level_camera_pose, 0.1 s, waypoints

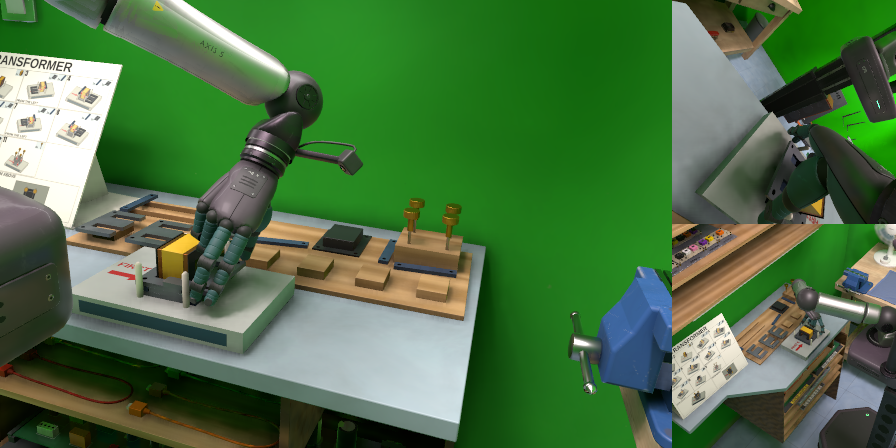R -117 305 634, -28 96 9, -22 3 -98, 96, tips 15 -13 123, 23 120 117, 4 115 124, -10 40 66, -21 39 59. Base. Camera 361, 2 34 94, 100 -6 0
R471576408472596509478503402096t500500500i500500500m500500500r500500500l500500500 B500500500

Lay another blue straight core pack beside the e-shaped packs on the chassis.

R475576408t501500500 B499499500
